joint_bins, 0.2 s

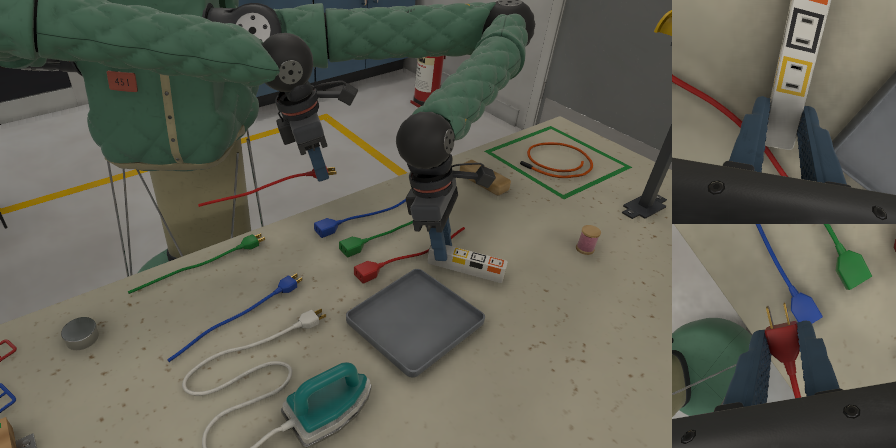R joints 116 -8 -97 104 -69 60 5, 442 398 928, -5 25 -97, 98 21 0, 23. L joints 40 95 -41 125 78 -89 99, 549 614 834, 10 24 -97, 92 -39 0, 23. Torso joints 479. Camera 1285 433 1462, -79 -1 -62, -1 100 0

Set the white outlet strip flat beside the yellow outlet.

128 128 128 128 128 128 128 0 110 130 145 128 130 131 129 0 127
